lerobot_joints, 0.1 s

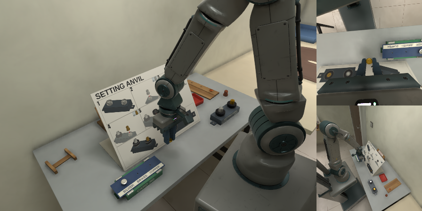R joints -33 12 -20 142 8 28 17, 355 76 97, 0 0 -100, 19 98 0, 18. Torso joints 549. Base. Camera 38 530 647, 51 -63 -59, -79 -61 -2
{"j1.pos": -33.4, "j2.pos": 11.8, "j3.pos": -20.2, "j4.pos": 141.5, "j5.pos": 8.2, "j6.pos": 27.7, "j7.pos": 17.3, "grip.pos": 17, "t1.pos": 548.6, "forward.pos": 0.0, "left.pos": 0.0, "turn_left.pos": 0.0}

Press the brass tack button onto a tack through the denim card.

{"j1.pos": -41.3, "j2.pos": 16.2, "j3.pos": -20.2, "j4.pos": 137.0, "j5.pos": 12.0, "j6.pos": 28.2, "j7.pos": 22.2, "grip.pos": 0, "t1.pos": 548.3, "forward.pos": -0.1, "left.pos": 0.0, "turn_left.pos": 0.0}
